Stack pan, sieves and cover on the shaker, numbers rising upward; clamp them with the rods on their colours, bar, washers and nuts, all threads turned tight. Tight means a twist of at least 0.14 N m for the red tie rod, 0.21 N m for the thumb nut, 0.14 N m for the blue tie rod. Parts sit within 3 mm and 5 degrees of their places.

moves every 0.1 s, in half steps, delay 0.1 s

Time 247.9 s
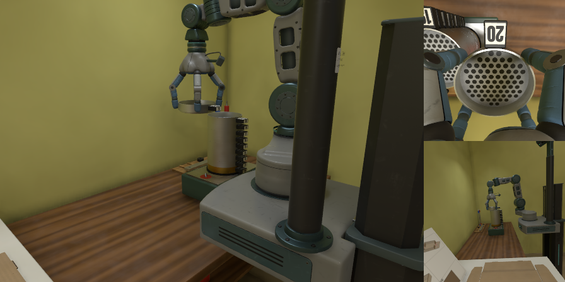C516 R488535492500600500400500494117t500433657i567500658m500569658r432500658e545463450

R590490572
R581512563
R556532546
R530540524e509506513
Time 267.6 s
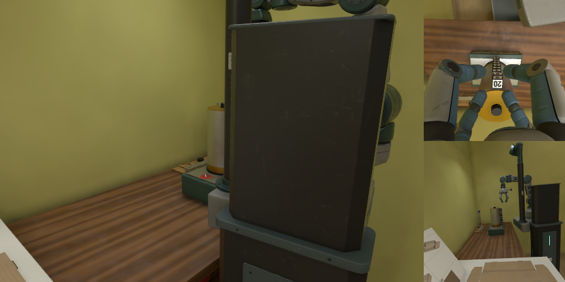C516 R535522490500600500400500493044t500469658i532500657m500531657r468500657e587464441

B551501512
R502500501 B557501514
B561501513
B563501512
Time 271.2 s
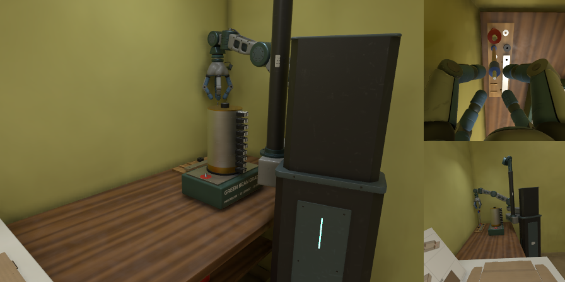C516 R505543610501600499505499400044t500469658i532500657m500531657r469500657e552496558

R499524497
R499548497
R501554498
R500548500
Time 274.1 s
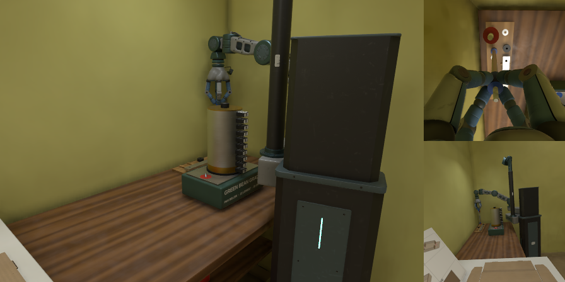C516 R506548607501600500506500400018t500484656i518500657m500521657r482500657e556494556

R567478414499480502500
R571478403499474502500
R572478399497470501500
R569478399498468499500
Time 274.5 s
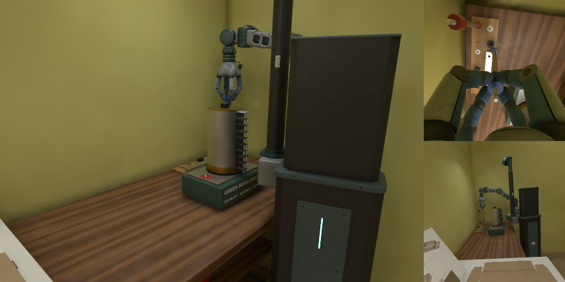C516 R519542591500600501519501402018t500484656i518500657m500521657r482500657e575488547

R566480400498468499500
R566480397497468501500
R564478396496468500500
R561478394497468498500
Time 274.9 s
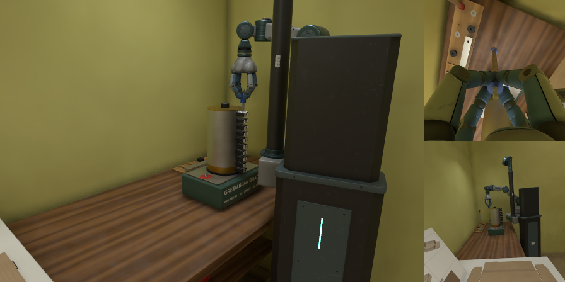C516 R534537570500600501541501409018t500484656i518500657m500521657r482500657e592483532

R555478392498468499500e556468412
R550476389497468501500e554470409
R537474386497466501500
R519478389497466498500
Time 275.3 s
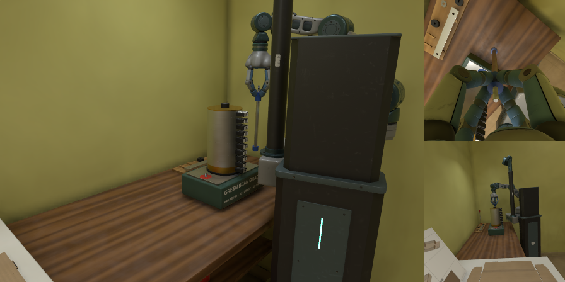C516 R546532547499600501562501421018t500484656i518500657m500521657r482500657e604477513

R489482403497468498500t500519489m500470481
R459488426498470499500
R425496461498472499500
R405502489498476499500
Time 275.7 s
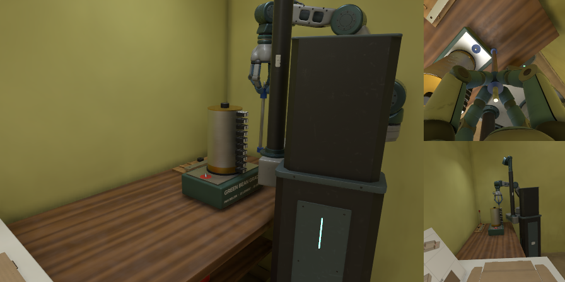C516 R544527527500600501578501438018t500484656i518500657m500520657r482500657e606472505

R413504506497482501500
R438504508499488502500
R469510504
R490516501
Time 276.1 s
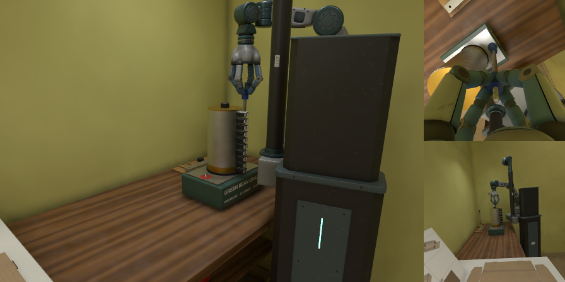C516 R527528526500600499586499449018t500484656i518500657m500520657r482500657e594472515

R500514500
R503506499
R500502500
R500500500
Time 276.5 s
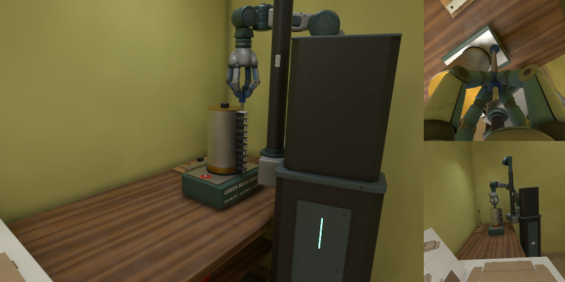C516 R526531527500600500586500450018t500484656i518500657m500521657r482500657e592475515

hold
hold
R502502501
R503504502
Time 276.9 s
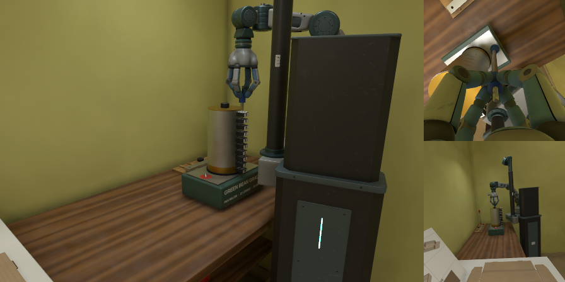C516 R526531527500600500586500450018t500484656i518500657m500520657r482500657e592475514

R504510500
R503516499
R501516498
R500512500
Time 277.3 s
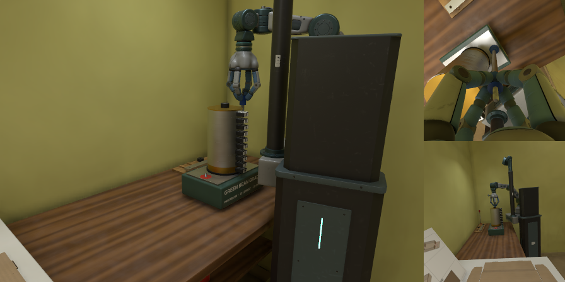C516 R526534527500600500586500450018t500484656i518500657m500521657r482500657e592477514

hold
hold
hold
R500504500500512500500
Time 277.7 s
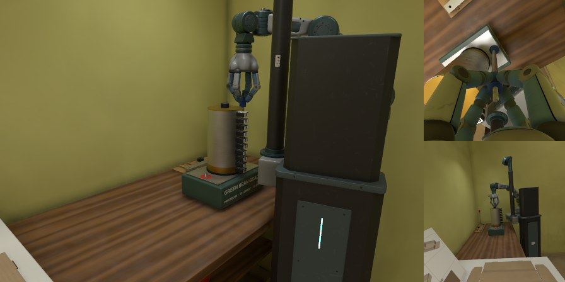C516 R526535527500600500586500450018t500484656i518500657m500520657r482500657e591479513

R500508500500526500500
R500508500500548500500
R502504501500572500500
R503502499501594498500t500521488m500471482e499506494
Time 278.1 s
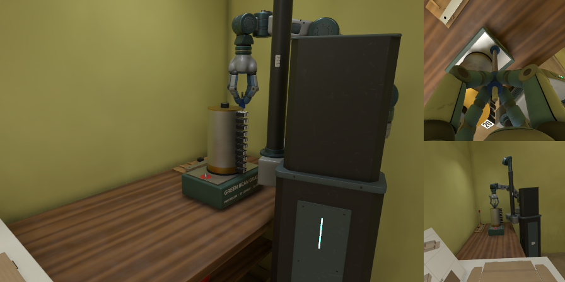C516 R526537527500600500570500428018t500484657i518500656m500520656r482500657e592480512

R504502498500610500500e498504503
R504502498500616500500e499500502
R504502498498620499500e501500503
R501502498498620499500e501500498
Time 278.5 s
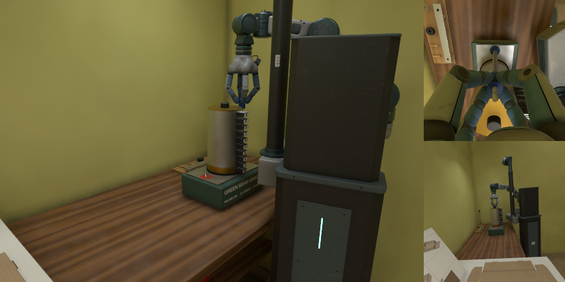C516 R526537527500600500496500400018t500484657i518500656m500520656r482500657e592481511

R501502498500618500500e500502496
R501502498500618500500e499504497
R501502498498620499500e501500498
R500502500498620499500e500500500
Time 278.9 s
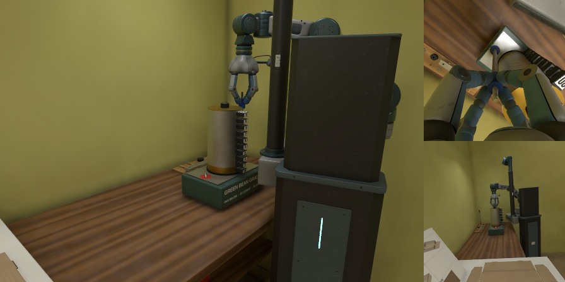C516 R526537527500600500420500440018t500484656i518500656m500520656r482500657e592481511

R500502500500618500500e499504497
R500502500500618500500e499502502
R499502502498620499500e500500504
R499502502498620499500e500500500
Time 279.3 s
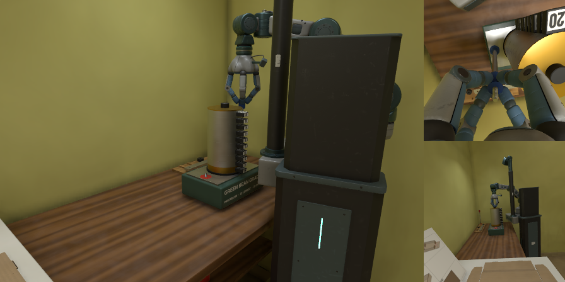C516 R526537527500600500403500525018t500484657i518500656m500520656r482500657e592481510

R499502502500620500500e499502497
R501502503500620500500e500502500
R500502504500620500500e499502502
R500502504500618500500e499500502
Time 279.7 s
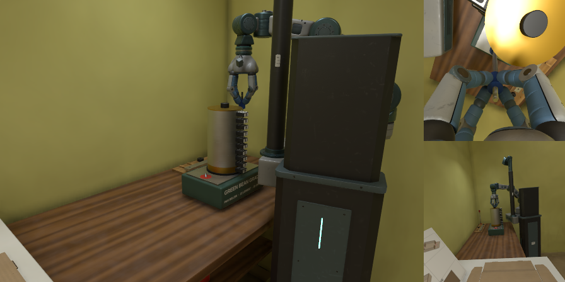C516 R526537526500600500458500591018t500484657i518500656m500520656r482500657e592481510

R502502504500620500500e500502500
R502502504500620500500e502502497
R502502504500620500500
R504502505500620500500
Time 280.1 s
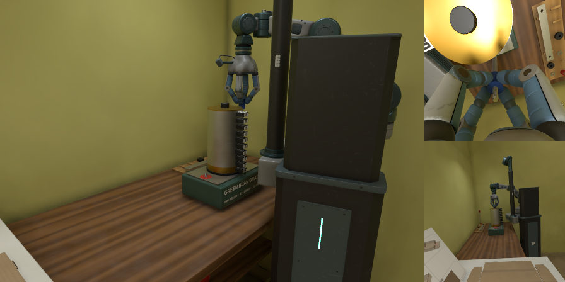C516 R526537526500600500544500590018t500484657i518500656m500520656r482500657e592481510

R504502505500620500500e504500490
R504500505498618499500
R504500505498590499500
R505500503498542499500
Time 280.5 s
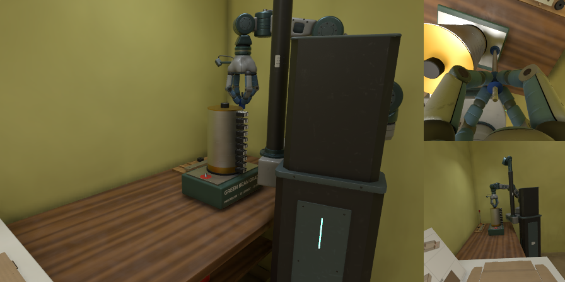C516 R525537527500600499597500525018t500484657i518500656m500520656r482500657e593480507

R505500503500510500500
hold
hold
hold
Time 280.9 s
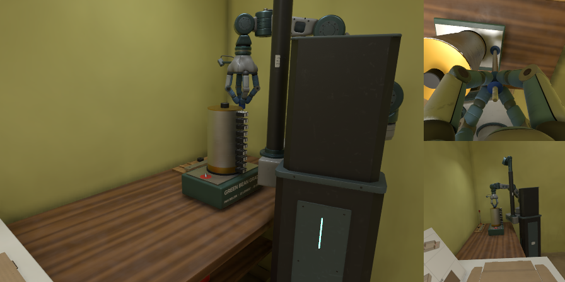C516 R525537527500600499599500515018t500484657i518500656m500520656r482500657e594479506

hold
hold
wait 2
R505500503498508499500
R505500503498516499500
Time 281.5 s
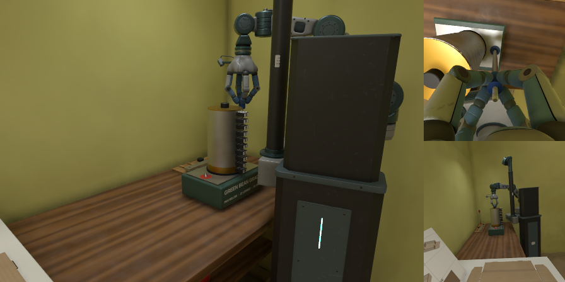C516 R525537527500600499599500514018t500484657i518500656m500520656r482500657e593480506

R505498503501518498500
R503500499503518499500e502486485
R503500499502518501500
R503500502500516500500e508484503
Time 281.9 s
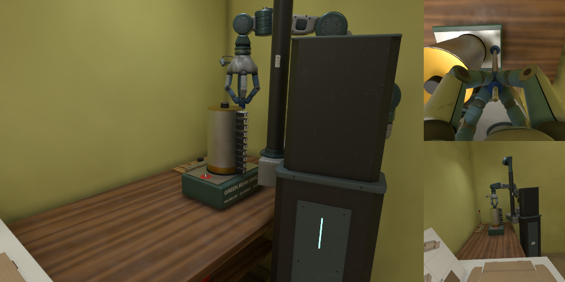C516 R525537527500600500600500500018t500484657i518500656m500520656r482500657e594477506

R503500499500518500500e506484509
R502500501501516498500
R503500499501510498500
R503500499500504500500
